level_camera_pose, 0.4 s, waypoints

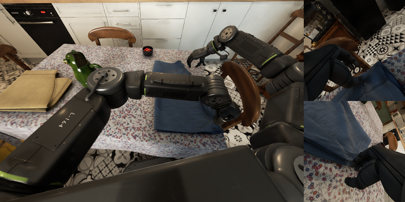R 250 376 528, 3 98 20, -99 0 15, 25, tips 13 21 105, 18 58 105, 3 58 105, -11 58 102, -23 60 92. L 290 385 183, 12 99 0, -99 12 -2, 25, tips 13 -21 104, 18 -58 105, 3 -58 105, -11 -58 102, -23 -60 92. Base. Head -11 54. Camera 374, 0 82 58, 100 0 0
R563594382503598520401500515025t500500500i500500500m500500500r500500500l500500500 L572596296512599500401512498025t500500500i500500500m500500500r500500500l500500500 B500500500 E500500

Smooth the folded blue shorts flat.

R566582380504598520402500521025r500500501 L575592297528596501404528494025
